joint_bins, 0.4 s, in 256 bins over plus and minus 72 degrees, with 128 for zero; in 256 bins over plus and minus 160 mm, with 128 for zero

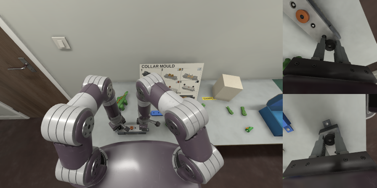R joints -33 43 45 92 -64 1 16, 314 -29 62, 0 -2 -100, -99 17 0, 28. L joints -11 28 68 85 37 -1 13, 315 144 63, 0 1 -100, -64 77 1, 28. Torso joints 827. Base. Camera 14 -1 912, 57 -2 -82, -3 -100 0

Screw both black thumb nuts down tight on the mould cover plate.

128 129 126 129 172 128 167 53 128 132 122 133 88 125 85 51 128 128 128 128
